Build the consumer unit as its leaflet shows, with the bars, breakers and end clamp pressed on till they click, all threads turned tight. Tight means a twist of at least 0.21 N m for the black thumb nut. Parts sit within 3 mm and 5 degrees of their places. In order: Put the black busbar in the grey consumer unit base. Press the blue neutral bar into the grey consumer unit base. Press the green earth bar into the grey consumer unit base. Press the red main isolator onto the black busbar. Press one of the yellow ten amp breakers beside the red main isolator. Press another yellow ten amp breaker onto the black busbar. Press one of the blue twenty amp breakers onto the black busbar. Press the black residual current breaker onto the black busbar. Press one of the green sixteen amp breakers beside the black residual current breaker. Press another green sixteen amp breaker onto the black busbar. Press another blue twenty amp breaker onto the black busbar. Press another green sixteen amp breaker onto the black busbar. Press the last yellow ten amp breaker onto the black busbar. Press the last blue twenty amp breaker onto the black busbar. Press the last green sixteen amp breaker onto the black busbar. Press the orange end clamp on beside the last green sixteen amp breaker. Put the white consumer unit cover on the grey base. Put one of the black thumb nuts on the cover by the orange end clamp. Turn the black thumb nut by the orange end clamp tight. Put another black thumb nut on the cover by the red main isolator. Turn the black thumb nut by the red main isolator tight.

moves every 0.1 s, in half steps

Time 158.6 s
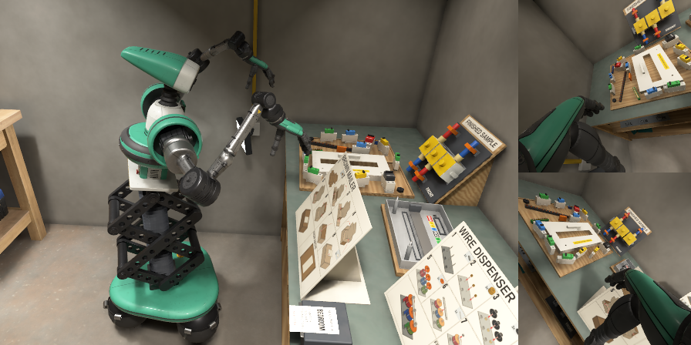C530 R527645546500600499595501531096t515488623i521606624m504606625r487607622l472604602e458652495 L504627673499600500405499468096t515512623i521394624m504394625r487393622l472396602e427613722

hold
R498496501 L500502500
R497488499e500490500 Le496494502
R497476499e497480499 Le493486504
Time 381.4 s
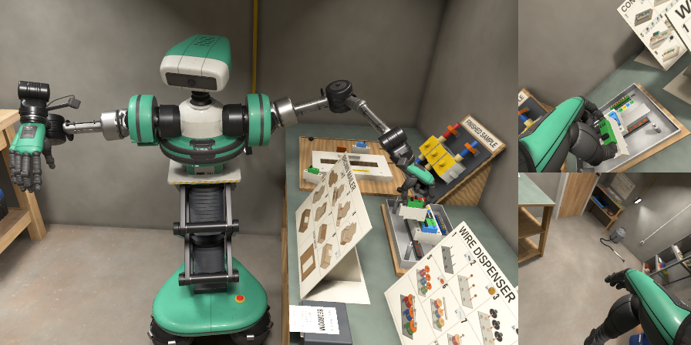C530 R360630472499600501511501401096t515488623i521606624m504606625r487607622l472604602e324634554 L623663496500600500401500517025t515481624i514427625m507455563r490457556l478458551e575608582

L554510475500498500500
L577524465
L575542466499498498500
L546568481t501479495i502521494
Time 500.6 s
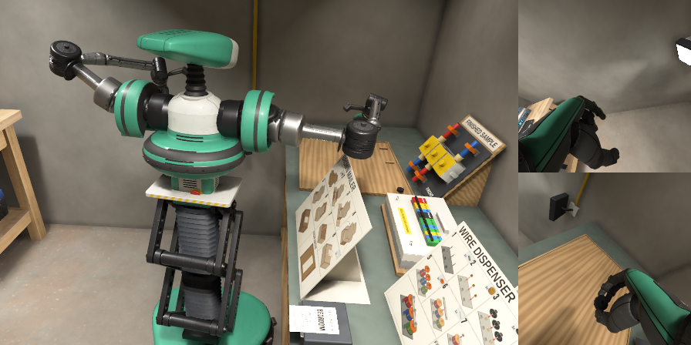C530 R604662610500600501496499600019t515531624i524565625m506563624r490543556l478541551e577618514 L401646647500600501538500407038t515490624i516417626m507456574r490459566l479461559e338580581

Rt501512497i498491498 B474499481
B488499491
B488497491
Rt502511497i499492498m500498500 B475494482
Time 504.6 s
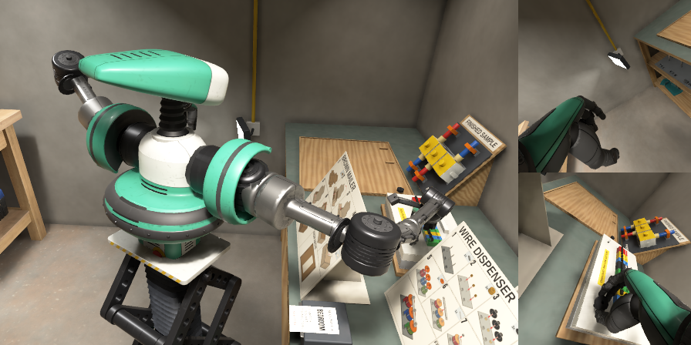C530 R617679475500600501533500594019t515530624i523566625m506564624r490543556l478542551e554618393 L440646585500600500502500400038t515490624i516417626m507456574r490459566l479461559e357580544

hold
R500498500499502498500i499491498
hold
hold
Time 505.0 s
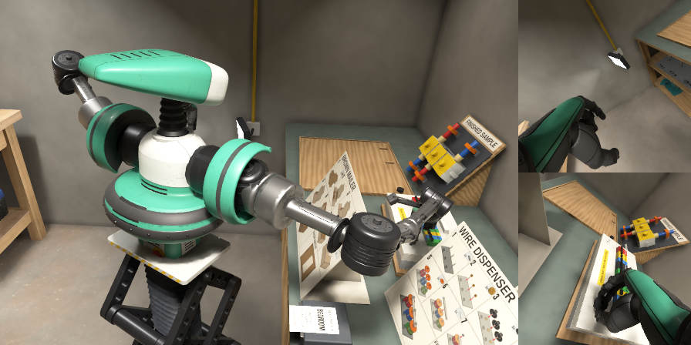C530 R617679475500600500534500594019t515530624i523566625m506563625r490543556l478542551e554618393 L440646585500600500502500400038t515490624i516417626m507456574r490459566l479461559e357580544

R500502500t501509498i499493498m500498499
R500504500500498500500t501508498
R500506500i499494498m500499499
R500506500t501508498m500499500
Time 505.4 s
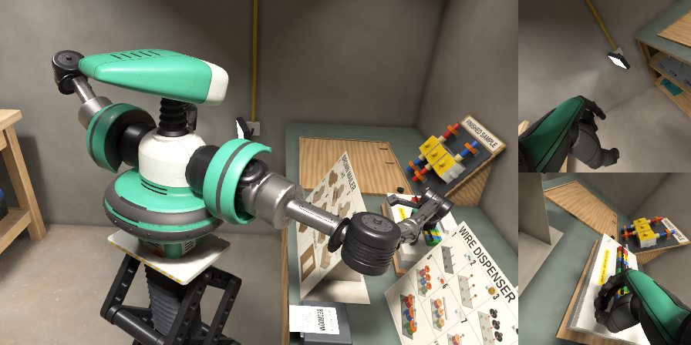C530 R617680476500600500533500594020t515530624i523565625m506564624r490543556l478542551e554618393 L440646585500600500502500400038t515490624i516417626m507456574r490459566l479461559e357580544

R500508500
R500508500t501509498m500498500
hold
hold
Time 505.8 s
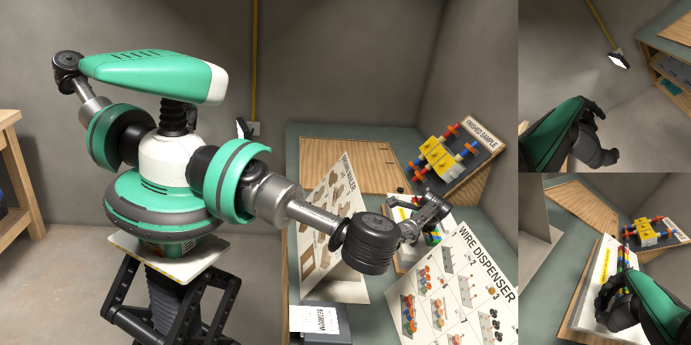C530 R617681476500600500533500594020t515530624i523566625m506564625r490543556l478542551e554618393 L440646585500600500502500400038t515490624i516417626m507456574r490459566l479461559e357580544

hold
R500506500t501507498
R500512500500502500500m500499499
R499510498501518502500i500495499
R499504498501536502500
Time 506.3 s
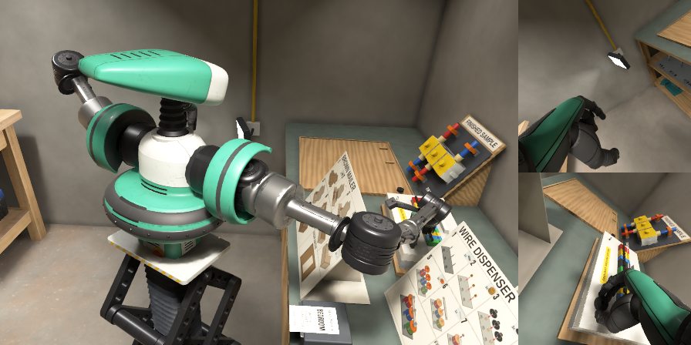C530 R617683476500600500534500594020t515530624i523565625m506564625r490543556l478542551e554618393 L440646585500600500502500400038t515490624i516417626m507456574r490459566l479461559e357580544

R499502498500552500500t502512497i499493498m500497499
R499502498500560500500t503516495i498490497m500494498e490502489
R500502500500564500500t503518495i498489497m500493498
R500502500500568500500
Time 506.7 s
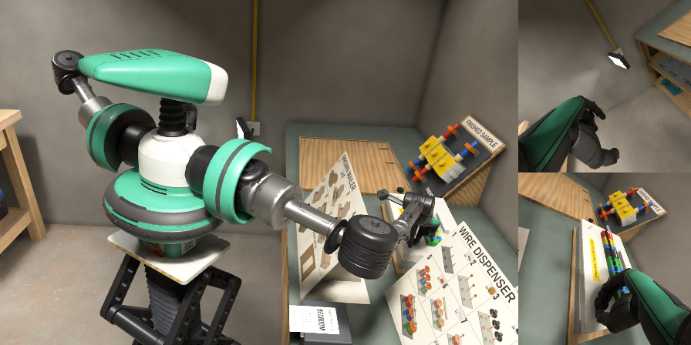C530 R617683475500600500570500571018t514531624i523565625m506563624r490543556l478542551e552618391 L440646585500600500502500400038t515490624i516417626m507456574r490459566l479461559e357580544

R497502499500572500500t504517495
R497502499500578500500t504516495i499490497m500495498
R500504500501594502500t503513496i499492498m500496498
R500504500501610502500t503511497i499493498m500497499
